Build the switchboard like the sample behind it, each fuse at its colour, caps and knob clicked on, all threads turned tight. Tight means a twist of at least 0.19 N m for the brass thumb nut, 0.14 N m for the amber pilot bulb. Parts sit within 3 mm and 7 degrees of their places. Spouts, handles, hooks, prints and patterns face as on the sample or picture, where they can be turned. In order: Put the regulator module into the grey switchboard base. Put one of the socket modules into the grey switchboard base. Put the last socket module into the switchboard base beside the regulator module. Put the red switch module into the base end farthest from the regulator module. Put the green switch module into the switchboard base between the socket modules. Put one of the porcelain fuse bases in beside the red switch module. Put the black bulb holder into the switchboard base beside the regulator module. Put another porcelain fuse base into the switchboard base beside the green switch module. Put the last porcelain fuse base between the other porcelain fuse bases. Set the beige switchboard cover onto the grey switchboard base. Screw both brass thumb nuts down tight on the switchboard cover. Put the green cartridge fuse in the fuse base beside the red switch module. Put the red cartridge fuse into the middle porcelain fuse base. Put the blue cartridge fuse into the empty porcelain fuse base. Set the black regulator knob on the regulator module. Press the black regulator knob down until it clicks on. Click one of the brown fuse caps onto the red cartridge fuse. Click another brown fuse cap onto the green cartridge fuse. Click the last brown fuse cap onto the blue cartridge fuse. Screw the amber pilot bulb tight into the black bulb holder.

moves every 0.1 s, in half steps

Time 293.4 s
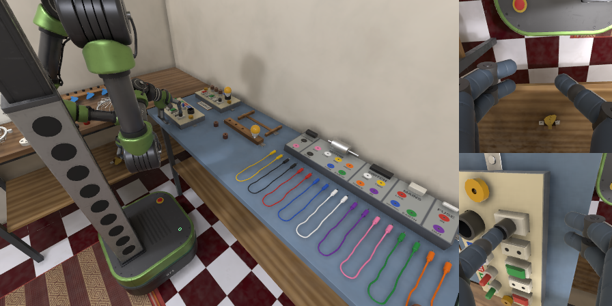C541 R428638484524594525433535435064t500456646i512538647m488538647e427612378 L359698474500600500416500446040t500529645i512472647m488472646e311597442

R500506496t500516500
R500494494
R500488494t500516500
R497486493t500514499
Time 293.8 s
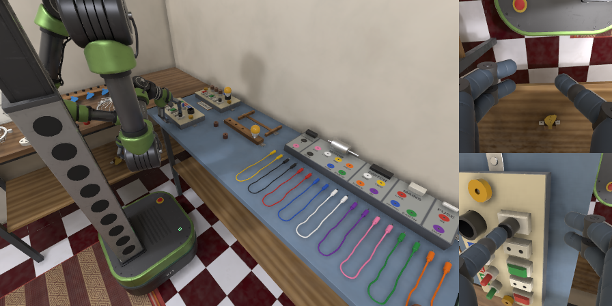C541 R428637484522595523432532434060t500461647i512538647m488538647e426612379 L359698474500600500416500446040t500529645i512472647m488472646e311597442

hold
R496494495t500508498
Rt500501499
Rt500492500
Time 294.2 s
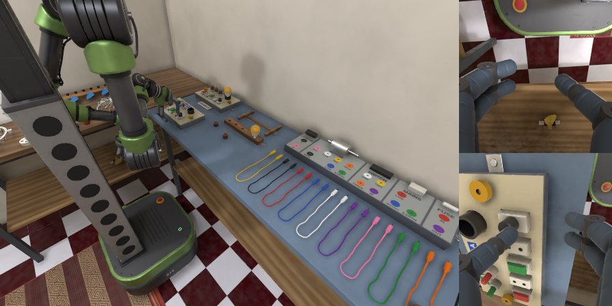C541 R428636484521595521432530433048t500473645i512538647m488538647e426612380 L359698474500600500416500446040t500529645i512472647m488472646e311597442

Rt500489501
Rt500490501
hold
R499500498498500501500t500511500i500492500m500492500
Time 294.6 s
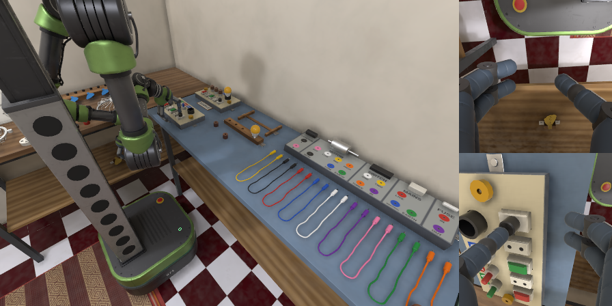C541 R428635484521596521432529433059t500462646i512538647m488538647e426612380 L359698474500600500416500446040t500529645i512472647m488472646e311597442

R500498500497500503500i500488500m500488500
R506496504494500507500t500512500i500488500m500488500
R510494509491500510500i500494500m500495500
R517494515486500514500i500494500m500495500
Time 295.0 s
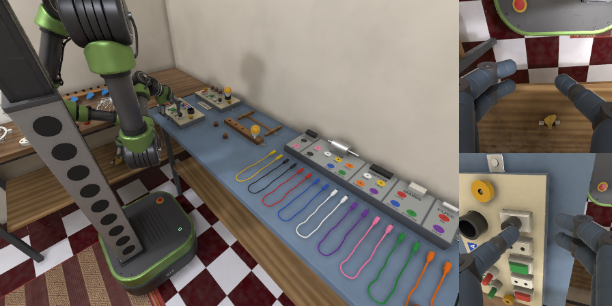C541 R429635484518597518431526432035t500475646i512527647m488527647e425612382 L359698474500600500416500446040t500529645i512472647m488472646e311597442

R518494519483500517500t500504498i500497499m500497499
R521498522482500520500t500500499i500497500m500497500
R521502522480500521500
R521508522480500521500
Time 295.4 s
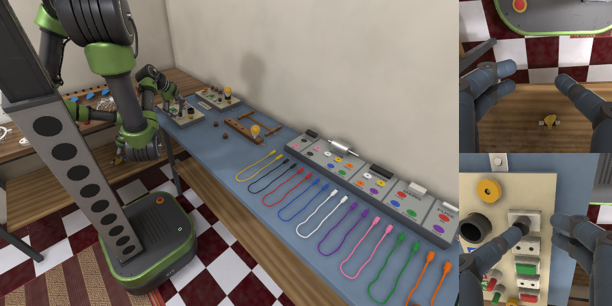C541 R432634488508599509429512431030t500476645i512523647m488524646e424612389 L359698474500600500416500446040t500529645i512472647m488472646e311597442

R521510520481500518500
R517512517484500515500
R513512512489500511500
R508512505492500507500
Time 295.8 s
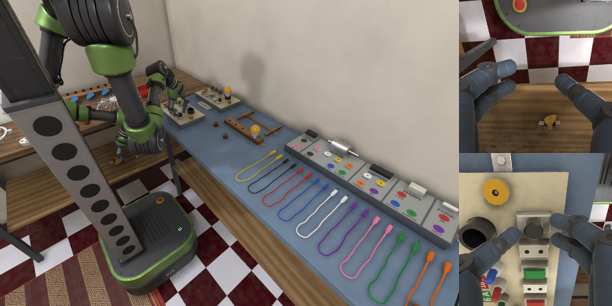C541 R435636490499600499428499430030t500476645i512523647m488523647e424611397 L359698474500600500416500446040t500529645i512472647m488472646e311597442

hold
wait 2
R499502498
hold
hold
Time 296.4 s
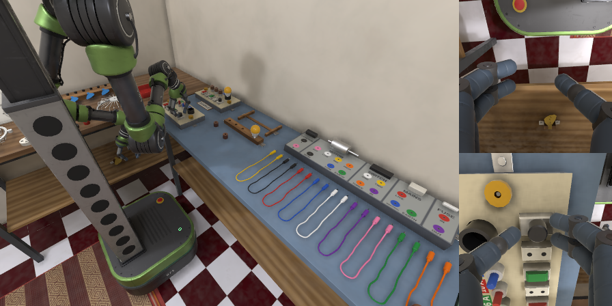C541 R435637491498600498428497430030t500476645i512523647m488523647e424611398 L359698474500600500416500446040t500529645i512472647m488472646e311597442

Rt500504501i500495500m500495500
hold
Rt500504500i500494500m500495500
Rt500506500i500494500m500495500
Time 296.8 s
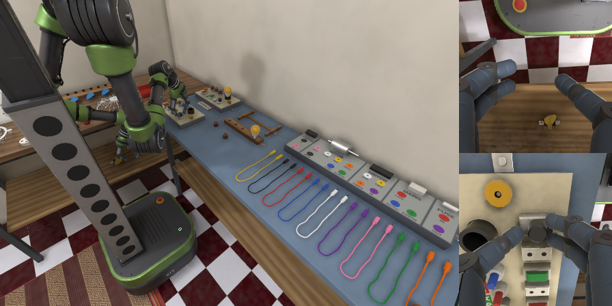C541 R435637491498600498428497430021t500480646i512517647m488518647e424611398 L359698474500600500416500446040t500529645i512472647m488472646e311597442

Rt500506500i500494500m500495500
Rt500505500i500494500m500495500
Rt500501500i500494500m500495500
Rt500504499i500497499m500498499
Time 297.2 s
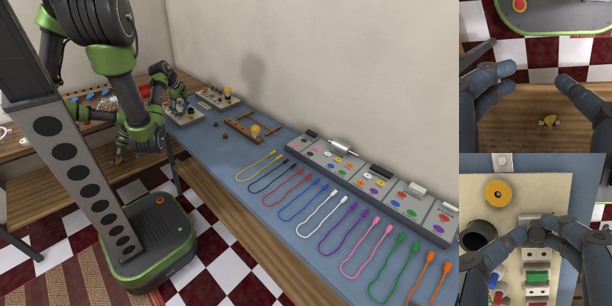C541 R435637491498600498428497430013t500483646i512513648m488515647e424611398 L359698474500600500416500446040t500529645i512472647m488472646e311597442

Rt500510496i500494497m500494497
Rt500515493i500490495m500490495
Rt500516493i500489495m500489496
Ri500489495m500488496
